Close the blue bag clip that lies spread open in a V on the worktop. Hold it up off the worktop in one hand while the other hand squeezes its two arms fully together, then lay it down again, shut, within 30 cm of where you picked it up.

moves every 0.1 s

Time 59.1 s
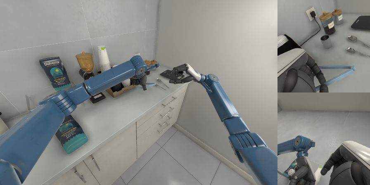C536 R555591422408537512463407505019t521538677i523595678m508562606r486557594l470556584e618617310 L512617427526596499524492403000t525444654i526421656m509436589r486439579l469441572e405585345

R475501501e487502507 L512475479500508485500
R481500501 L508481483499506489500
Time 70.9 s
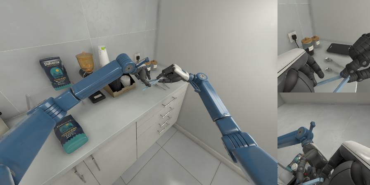C536 R538594423411544513457410506000t521551676i523579679m509564589r486561579l469560572e613620312 L521602426552585504493509401041t522477672i521390672m509438605r486442593l470444585e395592339

L509512499t500498495i500503494
L507510499t500495490i501505491
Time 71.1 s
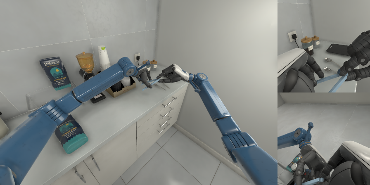C536 R538594423411544513457410506000t521551676i523579679m509564589r486561579l469560572e613620312 L523605426553584505494509401040t522476670i521392671m509438605r486442593l470444585e396595339

L504506499t500496490i501504491
L501502499t501496491i502504491
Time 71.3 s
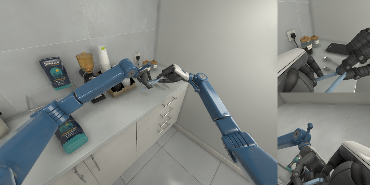C536 R538594423411544513457410506000t521551676i523579679m509564589r486561579l469560572e613620312 L524607426553584505494509401034t522472662i522396663m509438605r486442593l470444585e397596339

Lt501496492i501504493
Lt501496495i501504496
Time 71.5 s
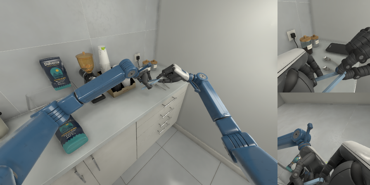C536 R538594423411544513457410505000t521551677i523579679m509564589r486561579l469560572e613620312 L524607426553584505494509401030t523469657i523399658m509438605r486442593l470444585e397596339

L499499499t501496498i501504499
Lt501497499i501504499
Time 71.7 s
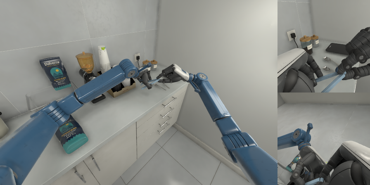C536 R538594423411544513457410505000t521551677i523579679m509564589r486561579l469560572e613620312 L524607426553584505494509401027t523467655i524401657m509438605r486442593l470444585e397596339

Li501505500
Lt500498500i500505500
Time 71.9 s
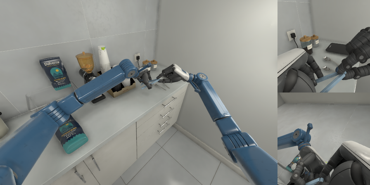C536 R538594423411544513457410506000t521551677i523579679m509564589r486561579l469560572e613620312 L524607426553584505494509401024t524466655i524403656m509438605r486442593l470444585e397596339

Lt500496500i500505500
Lt500495500i500505500
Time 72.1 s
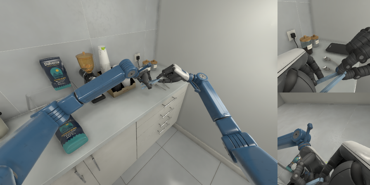C536 R538594423411544513457410506000t521551677i523579679m509564589r486561579l469560572e613620312 L524607426553584505494509401021t523464655i524406657m509438605r486442593l470444585e397596339

Lt501495500i501505500
Li501505500
